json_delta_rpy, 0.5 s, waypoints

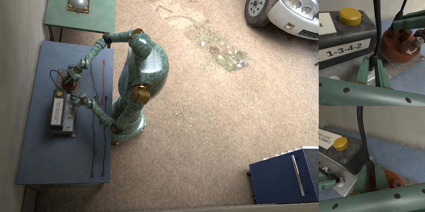R 555 -26 167, 66 53 -54, 63 -77 1, 14. L 493 79 127, 70 -49 -52, -58 -82 0, 14. Base. Camera 312 930 1924, -26 -40 -88, -96 5 26

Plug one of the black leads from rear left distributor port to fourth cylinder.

{"right": {"position": {"x": -1.3, "y": 0.1, "z": -20.0}, "rotation": {"roll": -0.4, "pitch": 0.8, "yaw": 0.1}, "grip": 0.00}, "left": {"position": {"x": 0.1, "y": 0.0, "z": -19.7}, "rotation": {"roll": 0.5, "pitch": 1.0, "yaw": 0.0}, "grip": 0.00}, "base": {"forward": 0.0, "left": -0.1, "turn_left": 0.0}}
